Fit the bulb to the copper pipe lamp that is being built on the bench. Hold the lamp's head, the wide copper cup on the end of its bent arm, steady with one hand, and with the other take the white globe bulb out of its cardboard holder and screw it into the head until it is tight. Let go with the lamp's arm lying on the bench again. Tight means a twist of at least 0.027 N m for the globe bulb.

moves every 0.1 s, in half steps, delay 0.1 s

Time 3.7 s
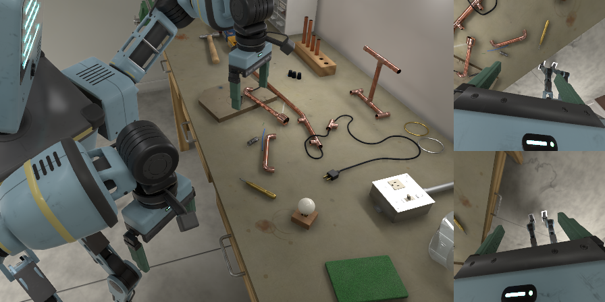C541 R469635344500600500441500419110e402592308 L511618437499600500441500419110e464580496

hold
L511514490495504497500
L525536476488508492500
L539558463483512487500
L548570453477516484460
L549570449476518481460
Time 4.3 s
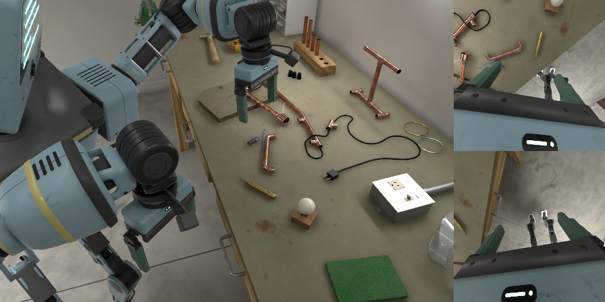C541 R469635344500600500441500419110e402592308 L519629429507599488434496425102e468586497

L548566451474518481464
L544564452474518481500
L541560455474518483500
L539554457474518483500
L536550458474516481500
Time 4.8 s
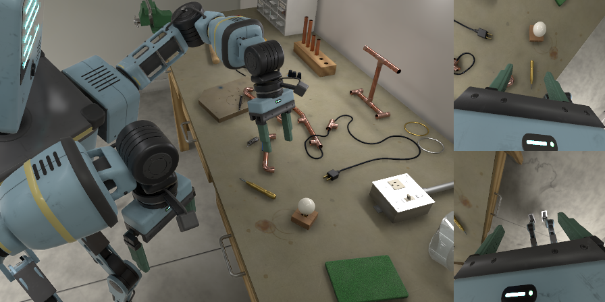C541 R469635344500600500441500419110e402592308 L531646417519591464421492439066e474597499

L532546459472516480500
L527542462474518481500
L526538466474518481500
L521534466474518481500
L519530468474518481500
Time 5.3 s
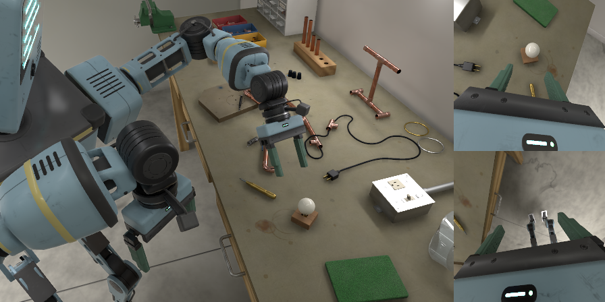C541 R469635344500600500441500419110e402592308 L538657408526577442412494453066e476606501

L514526471474518483500
L511520476476516483500
L509514482479514484500
L505508489486510490500
L501504496493504496500
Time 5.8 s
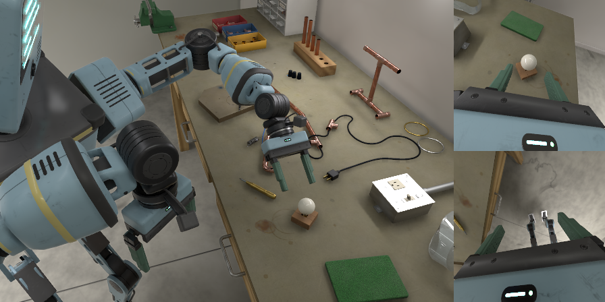C541 R469635344500600500441500419110e402592308 L541663401526558423405500468066e478616502

hold
hold
L501502496
L509514484
L515526467500500500487
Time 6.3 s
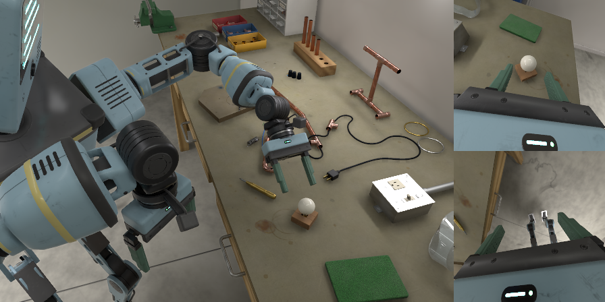C541 R469635344500600500441500419110e402592308 L542664399526557422405500468066e479616501

L518534457
L518534457
L513526468
L507514481
L503504490
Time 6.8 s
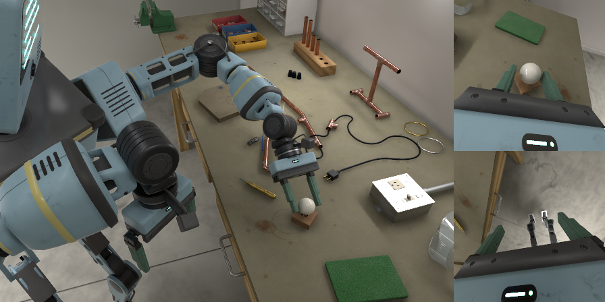C541 R469635344499600500441500419110e402592308 L545672390526557422405500468053e485616492

hold
hold
L500500500500500500482
hold
hold
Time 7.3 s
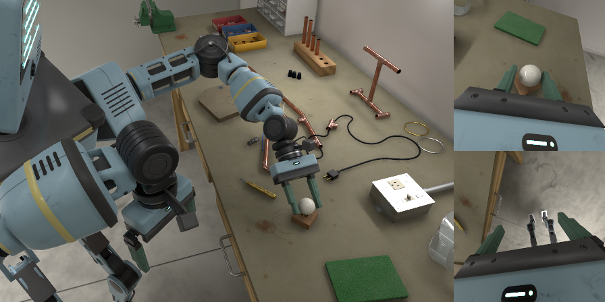C541 R469635344500600500441500419110e402592308 L545672390526557422405500468040e485616490

hold
hold
L500500500500500500494
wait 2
R506510531508500492500 L493472504502500499500
R513522566517500484500 L488448507504504499500
R516528585521500477500 L483446510512512495500
R519530590524500473500 L478464511521520491500
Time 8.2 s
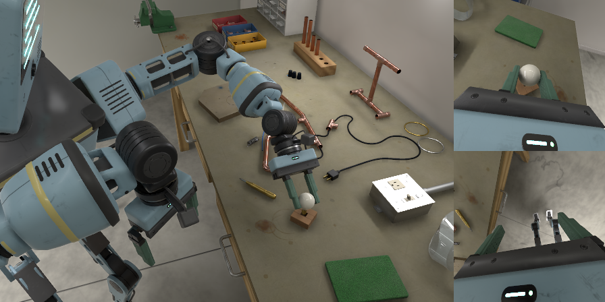C541 R471638353507599508442511420110e402595307 L544665391525559423405501470039e484611492

R521530591526500472500 L474472512525524490500
R520526586528498472460 L471478515525524490500
R519524582528498472460e506528491 L466480518526524488500
R518522579526500472460e506526493 L464482519526526488500
R517520575526500472469e506528493 L459486522525526490500
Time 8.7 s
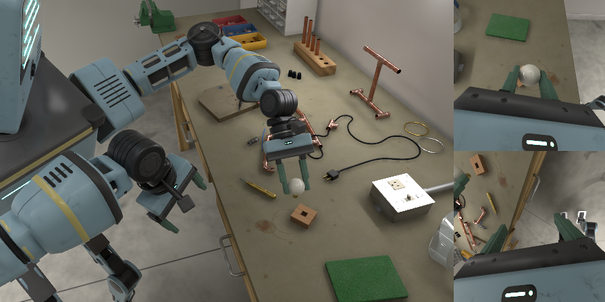C541 R476646376532589532449544426082e404603305 L536658395515574434401516494039e481605493

R519518569526500474500e506532493 L458488524525524490500
R518516563526500474500e507534496 L456490525525524490500
R517514559528500472500e507536496 L454492525525524490500
R516510554526498472500 L450494526525524490500
R516508550526498472500 L447494527526524488500
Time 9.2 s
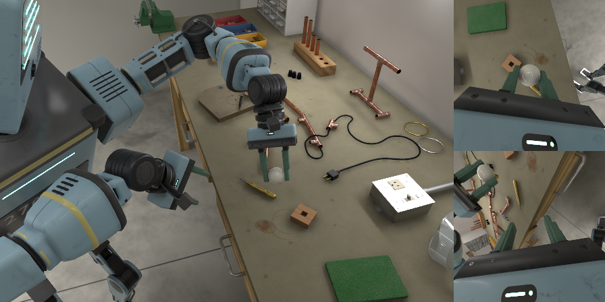C541 R481650394552568551464572441058e406612304 L524655401509586450405523522039e478601496

R515508545526500472500 L444498531526524488500
R514506541526500474500 L444498531525524490500
R513502537526498474500 L444500531525526490500
R512500532526500472500 L442500530525526490500
R514500526526500472500 L442500532525524490500
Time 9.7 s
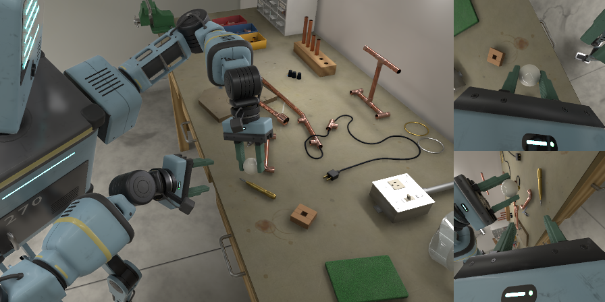C541 R484651406565539565485591461058e408634304 L508654409509595470416524549039e475599499

R513498522526500474500 L442500532525522490500
R510496517523500475500e483614524 L447502529523520492500
R508496510518500478500e480600528 L456502523519518493500
R505498503511500489500e485560519 L475500514511512497500
L493500504
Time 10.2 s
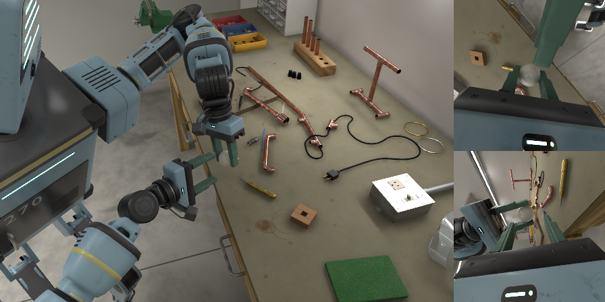C541 R487650411570510570506598481058e404659310 L495654417513598487429518568039e472596500

R500500500501500498500
hold
hold
hold
L500500500
R508498510
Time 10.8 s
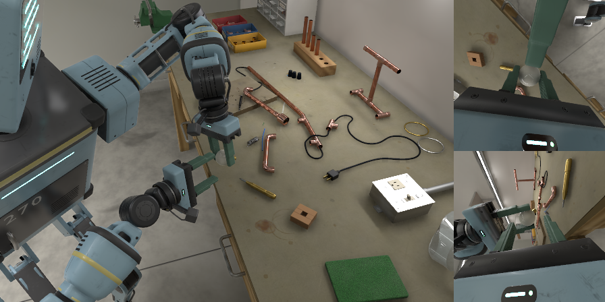C541 R487650411570508570507598482058e404660310 L494654417512598488430517569039e473596500

R517494529e516506533
R525494540500500500494e521508545
R531500539
R529502531
R520502520
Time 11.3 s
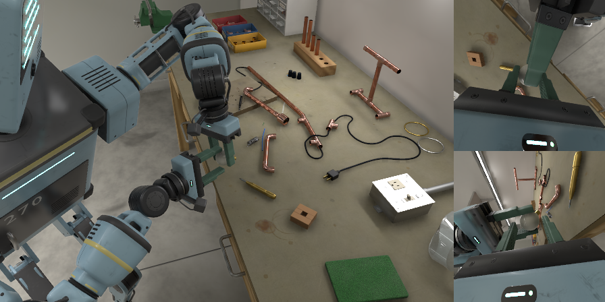C541 R492649418570508570507598482052e408660318 L494654417512598488430518569039e473596500

R510502511
hold
hold
R500500500500500500483
hold
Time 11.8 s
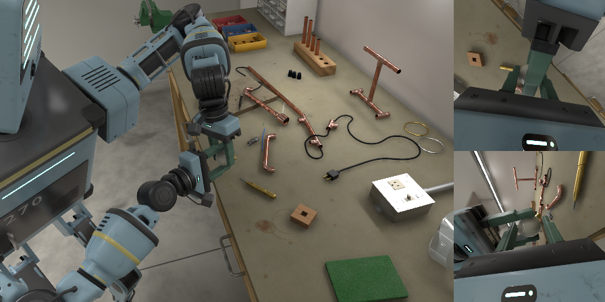C541 R495650421571508570507598482052e410660322 L494654417512598487430518569039e472596500

hold
hold
hold
R500498500500500500494
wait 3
L500502500500500500519
hold
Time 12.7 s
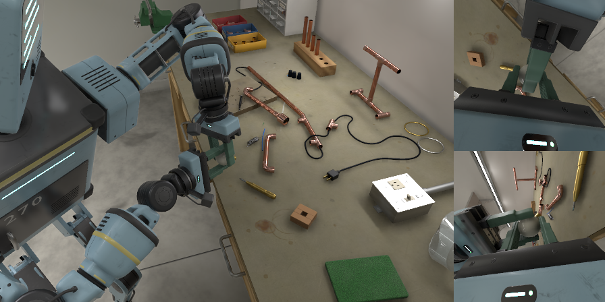C541 R495650421571508570506598482039e410659322 L494654417512598487430518569039e472596500

hold
hold
R498502499 L503498505
R488500492 L518492524
R476498483 L538486545500498500500
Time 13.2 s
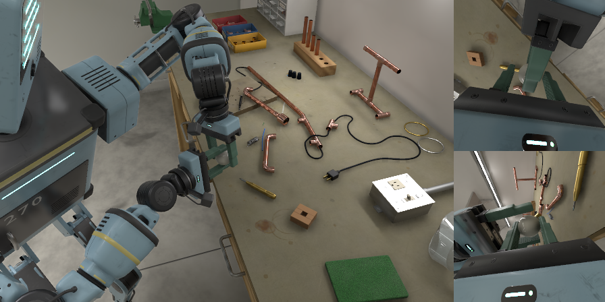C541 R494649420571508570507598482039e410660321 L496653419512598487430518569058e472598502

R467496483505498503500 L546488560501488502500
R462496488512494508500 L548490567501476502500
R458496493518492511500 L550492569501470502500
R459494499518492511500 L549496571501466504500
R457494505518490511500 L551498574501464504500
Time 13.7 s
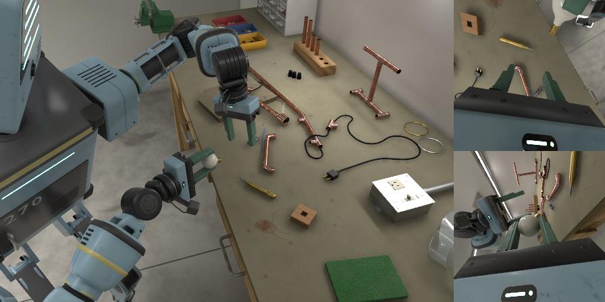C541 R484648417567506574501600492039e405664316 L508650435512599490418516555058e469609510

R458494509518490511500 L552500576501462504500
R457496515518492511500 L551502578501462504500
R458494518518492509500 L550504578501464504500
R457494520518492509500 L549506579501464504500
R459496522518492511500 L550508578501464504500
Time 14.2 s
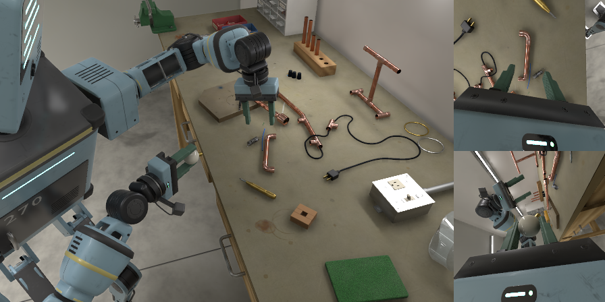C541 R473646420561499580491599508039e401671315 L521651456510599493404511524058e468623514

R460496526518490511500 L548510575503462505500
R461496529520490512500 L546510575503462505500
R463496529520492512500 L545514572501464504500
R465496530518492511500 L541516569501464504500
R469498529518492509500 L537518564501464504500
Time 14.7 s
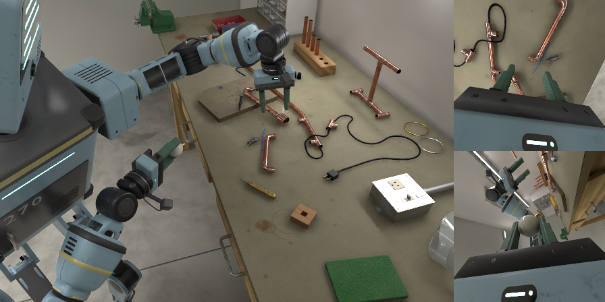C541 R461645428554490583478594525039e395682322 L534655478506600497401506487058e467627514

R473498530518490509500 L536520559501464504500
R477498531518490511500 L532522552501464504500
R481500532518492511500e493516525 L527524545501464504500
R486500529518492511500e494514523 L521526537501464504500
R491500527518492511500 L517526529501464504500
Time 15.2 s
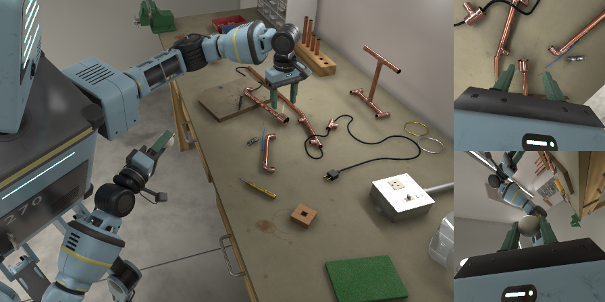C541 R456645436549481585468587538039e393687328 L542660491503600499410502457058e468624514

R497502520514494508500 L511530520501470504500
R498502514511494505500 L508528510499478504500
L503518505499488502500
R499500502
R500500500
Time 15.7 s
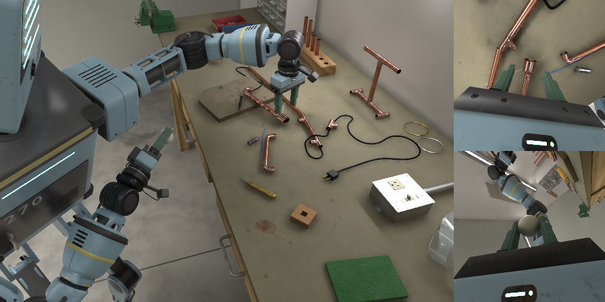C541 R455645440546475585461581544039e393688332 L544666495500600500421500439058e469620512

hold
L501504498
L500524500500498500500
L498548499500498500488
L498562499500498500500
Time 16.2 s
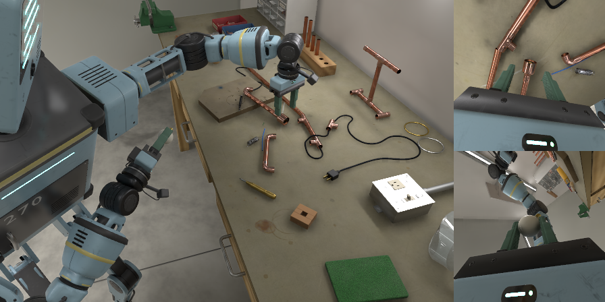C541 R455645440546475585461581544039e393688332 L544671495500600500421500439058e469623513

L500562500
L500546500
L500524500
L500512500
hold
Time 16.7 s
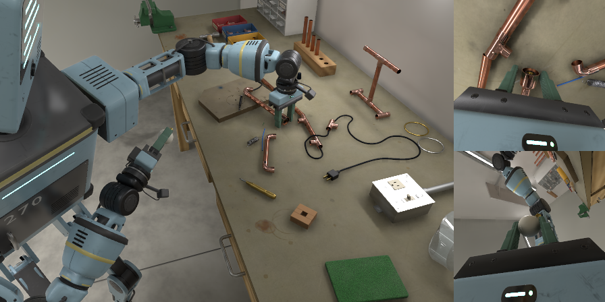C541 R455645440546475585461581544039e393688332 L543682495500600500421500438046e468626513

hold
L500500500500500500460
L500500500500500500460
L500500500500500500468
hold
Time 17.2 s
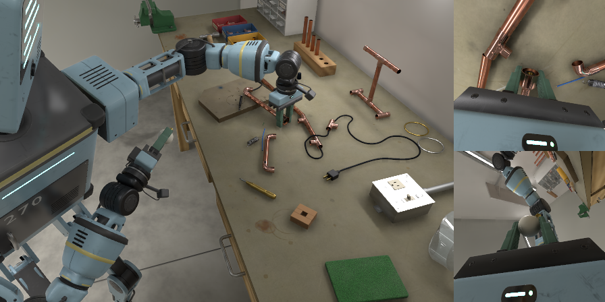C541 R455645440546475585461581544039e393688332 L543682495500600500421500438032e468626513

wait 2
R502500501 L500470500
L498438499500502500500
R502500501 L490422497497508503500
R504500499 L479424494494518509500
R506500500 L468434489491526510500
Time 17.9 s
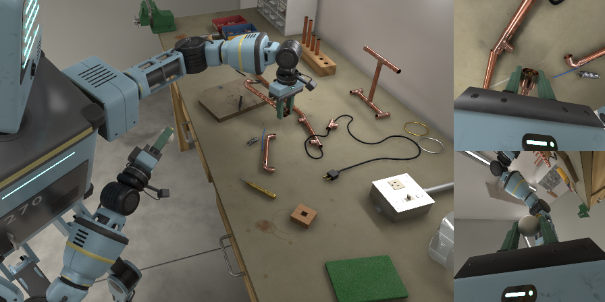C541 R455645440546475585461581544039e393688332 L542669495498600498419497442032e468623513

L460450485491528512500
R502500501 L466472487494520509500
R502500501 L477486492497510505500
L485494494499506504500
R502500501 L485494496499506504500
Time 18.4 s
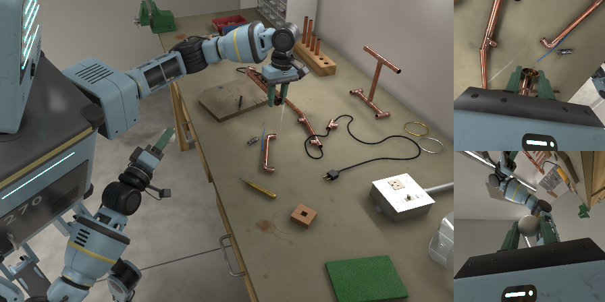C541 R456645440546475585461581544039e394687332 L535660492491599492410488457032e468626514

L485494496499506504500
L485496494499506504500
R502500499 L485494494499506502500
L485494496499506502500e494506507
L484494498499506504500e494496509
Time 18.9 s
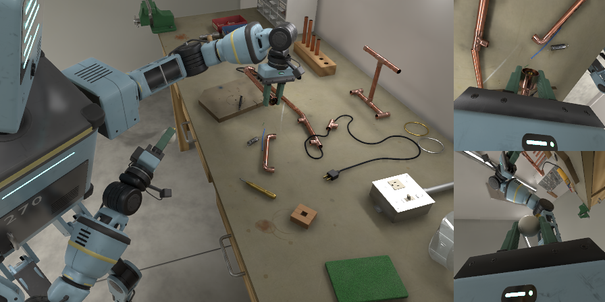C541 R457645440546475585461581544039e394687331 L530658490488599491408485463032e467630515

R500500500 L485494496499506504500e494492509
L485494496499506504500e494496509
R502500501e500500500 L485496494499504502500e490494508
Re501506502 L483498495499504502500e489494510
L483494495499504502500e491494510
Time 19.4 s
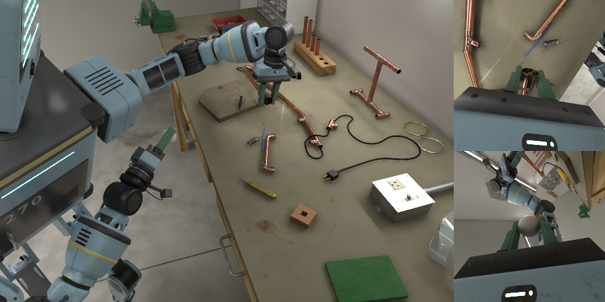C541 R457645440546475585461581544039e394687332 L526657489485598490407482468032e465629516

L481492493497506503500e491494510
R501498498e498498499 L483494493e490492508
R502502499e500502500 L483496493499504502500e490494508
Re502502501 L483496495499506502500e492496506
R502500501 L485496494499506502500e493498504
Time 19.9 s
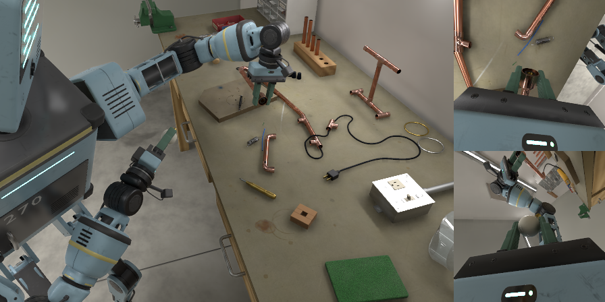C541 R458645440546475585461581544039e394687332 L522656487482598489406480472032e462627519

L485496494499504502500e493500502
L485496494499504502500e493500504
R502500501 L483496495499504504500e493498504
Re500496500 L477496492499506504500e490496508
R504500499e500502500 L450496478497514505500e475496516
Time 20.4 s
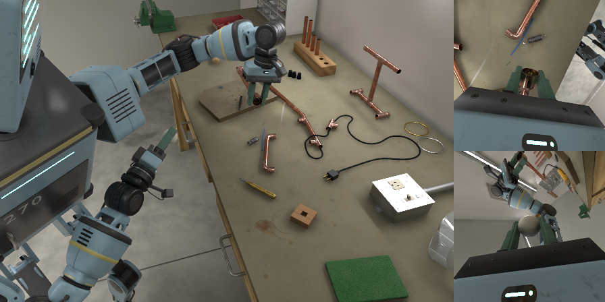C541 R458645440546475585461581544039e395686332 L517656485480597488405477477032e460627520

R506500500e506500500 L418494466494520509500e463498523
R506500500e509496498 L403492459493522511500e460502525
R508500500e507494498 L402494457491524510500
R508500500e506494500 L404496456491524510500
R506500500e504494499 L405496452491522512500
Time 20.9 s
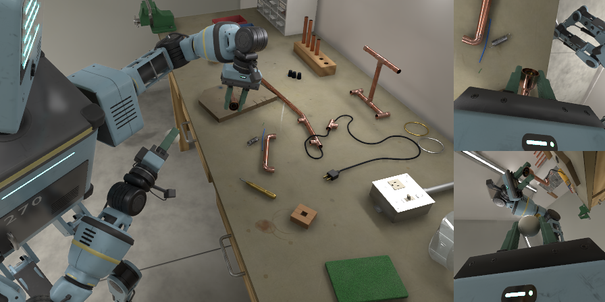C541 R460645440546475585461581544039e396685331 L495654475471595486405470497032e450627526

R506500500e504496499 L406498450493522512500
R506500500500502500500e504496499 L409498446493524511500
R504500499e502496499 L413498439491528512500
R502500501e502496501 L425498439491526512500e522514489
R504500499e502498501 L450498447494516509500
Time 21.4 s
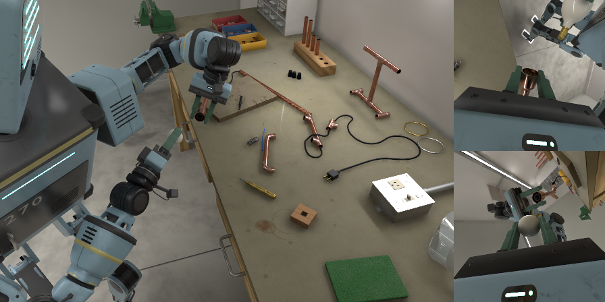C541 R461645440547475585462581545039e397683331 L470654460458590487410461521032e449629526

R504500499 L474498464
L490498483
L498498493
hold
hold
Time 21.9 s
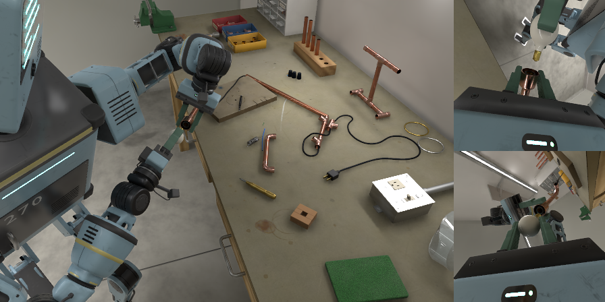C541 R462645440547475585462581544039e398683331 L465653454455588487412459526032e452629525

hold
R507498506502500501500
R513496512504500499500
R509496505
R503500497502502499500
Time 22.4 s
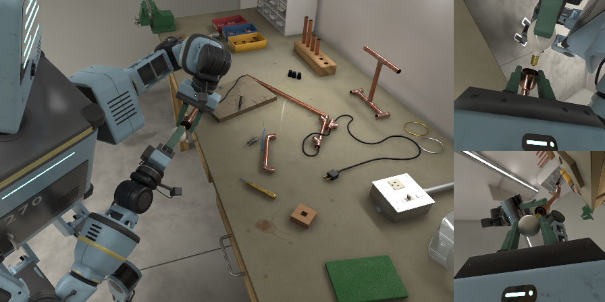C541 R464645441546474585462580546039e399682332 L465653454455588487412459526032e452629525

R502502509
R506504524
R504502524
R501502511
R499500502
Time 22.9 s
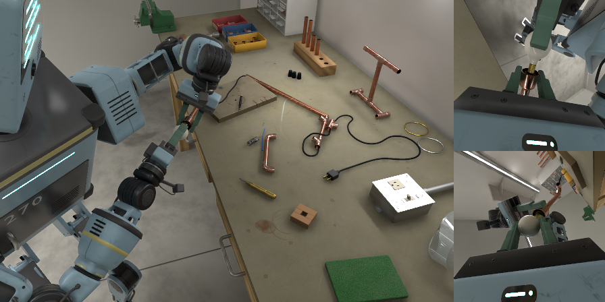C541 R465645445547473584462580547039e399684337 L465653454455588486412459526032e452629525

R501500502
hold
hold
hold
R501500502
R502502507
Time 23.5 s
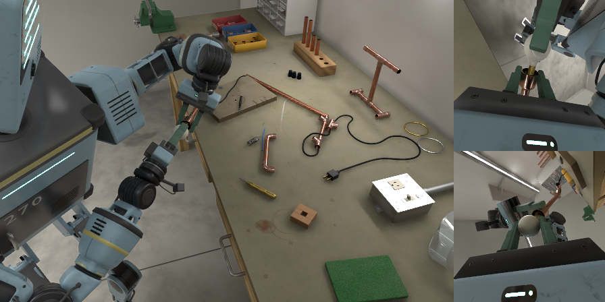C541 R465645445547473584463580547039e399683337 L465653454455588487412459526032e452629525

R502502509
R502502507
R500500506
R500500506
hold
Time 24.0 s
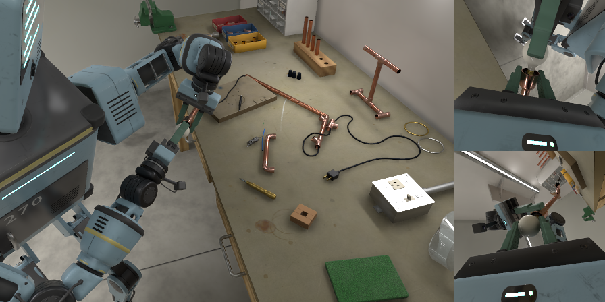C541 R465646447547473584463580547039e400683339 L465653454455588487412459526032e452629525

hold
R499500502498500499511
hold
hold
hold
hold
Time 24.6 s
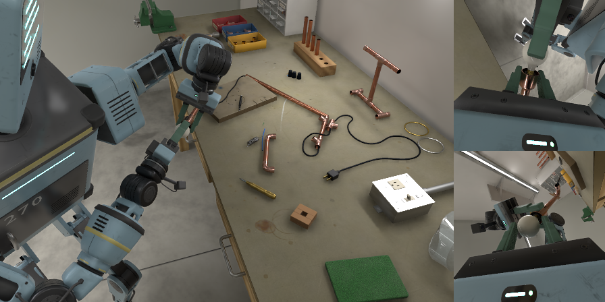C541 R465646448547473584463580546050e400683339 L465653454455588486412459526032e452629525

hold
Re497506505
Re492510508
Re491512510
Re491512512
R500502500498496501500e497504505
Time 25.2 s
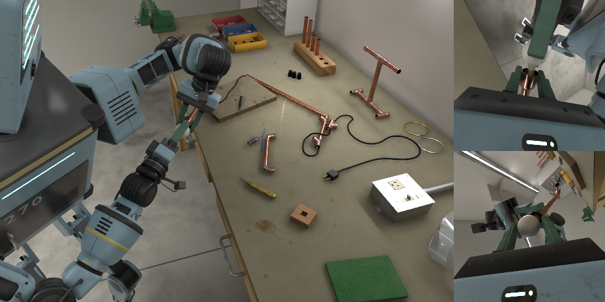C541 R465646448547473584463580546050e398686341 L465653454455588487412459526032e452629525

R500500500487490503500e523470477
R500502500476484504500
R501504498472482503500
R501504498470482502500e560384446
R502504499470482502500e544402466
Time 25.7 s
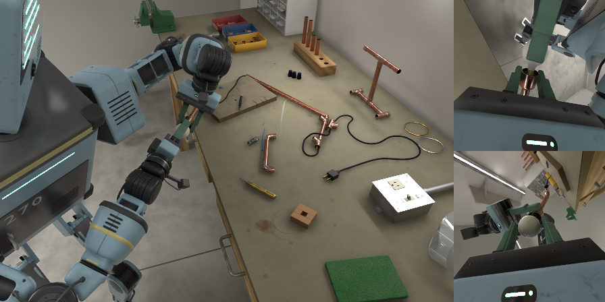C541 R465647448535492593456587524050e410666330 L465653454455588487412459526032e452629525

R500504500470480504500
R498502499472480505500 L500500500
R496500499476482504500
R498500499487490503500
hold
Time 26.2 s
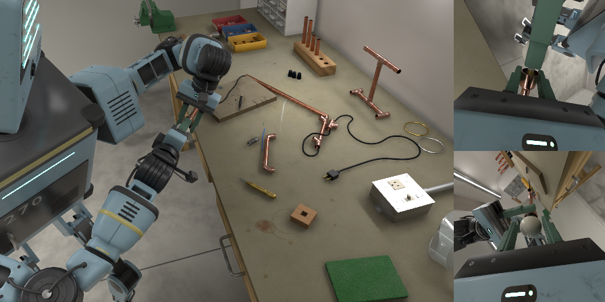C541 R465647448520515597452588497050e415655330 L465654454455588487412459526032e452629525

hold
R500500500500500500486
hold
hold
hold
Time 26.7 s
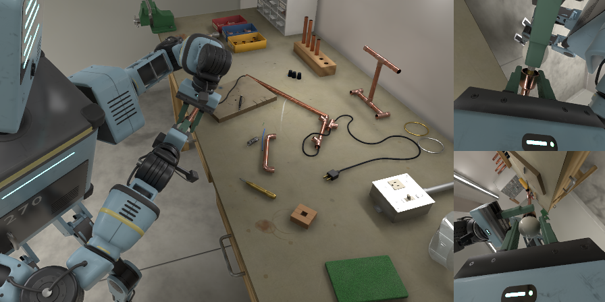C541 R465648448520515597451587496040e415655330 L465653454455588486412459526032e452629525

R500498500503502511500
R502498501512508549495
R502498501519514582500
R502498501522518597500
R502496501521518599500
